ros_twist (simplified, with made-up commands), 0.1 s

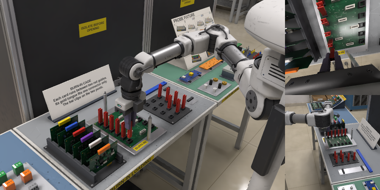R 585 236 99, -1 0 -100, 28 -96 -1, 14. Base. Camera -121 686 737, 70 -49 -52, -55 -83 5

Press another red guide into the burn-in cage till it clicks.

twist: {linear: {x: 0.007, y: -0.004, z: -0.015}, angular: {x: 0.00, y: 0.00, z: 0.00}}
gripper: {position: 0.000}
cmd_vel: {linear: {x: 0.000, y: 0.000}, angular: {z: 0.00}}
